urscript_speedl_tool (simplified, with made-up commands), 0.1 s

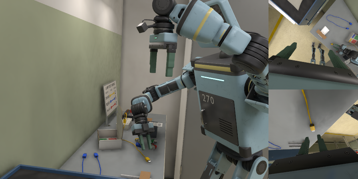R 87 474 1086, 22 81 -54, 92 0 38, 28. L 90 56 748, 0 100 0, -34 0 94, 110. Base. Camera 542, 1 16 99, 100 -5 0

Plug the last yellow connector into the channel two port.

right: speedl(in_tool([0.066, 0.008, 0.115, 0.03, 0.02, 0.05]), a=5)
right: rq_move(191)
left: speedl(in_tool([0.000, 0.000, 0.000, 0.00, 0.00, 0.00]), a=5)
left: rq_move(0)
set_base([0.000, 0.000, 0.00])
